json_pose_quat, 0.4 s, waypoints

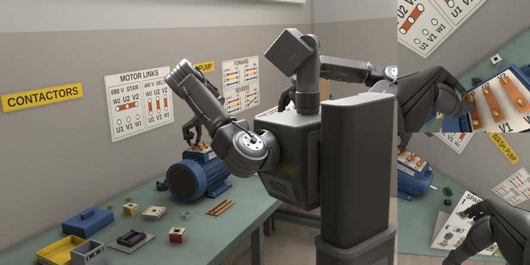R 381 -267 302, 0 0 -100, 100 0 0, 81, tips 13 -10 103, 18 89 104, 3 90 105, -11 90 102, -24 88 86. L 578 53 200, -1 1 -100, -83 -55 0, 4, tips 14 -27 104, 13 -52 106, 5 -36 60, -8 -34 53, -17 -33 48. Base. Camera -686 822 599, 82 -52 -23, -55 -84 -7
{"right": {"position": [0.381, -0.267, 0.302], "rotation": [0.001, -0.707, -0.707, 0.000], "gripper": 0.081, "thumb": [0.013, -0.010, 0.103], "index": [0.018, 0.089, 0.104], "middle": [0.003, 0.090, 0.105], "ring": [-0.011, 0.090, 0.102], "little": [-0.024, 0.088, 0.086]}, "left": {"position": [0.578, 0.053, 0.200], "rotation": [0.000, -0.881, 0.474, 0.006], "gripper": 0.004, "thumb": [0.014, -0.027, 0.104], "index": [0.013, -0.052, 0.106], "middle": [0.005, -0.036, 0.060], "ring": [-0.008, -0.034, 0.053], "little": [-0.017, -0.033, 0.048]}, "base": [0.000, 0.000, 0.000]}

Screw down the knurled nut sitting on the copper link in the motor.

{"right": {"position": [0.382, -0.266, 0.302], "rotation": [0.000, -0.707, -0.707, 0.001]}, "left": {"position": [0.579, 0.052, 0.201], "rotation": [-0.003, -0.536, 0.844, 0.001], "gripper": 0.000, "thumb": [0.014, -0.039, 0.100], "index": [0.015, -0.038, 0.101], "middle": [0.005, -0.036, 0.057], "ring": [-0.008, -0.034, 0.052], "little": [-0.017, -0.033, 0.046]}}
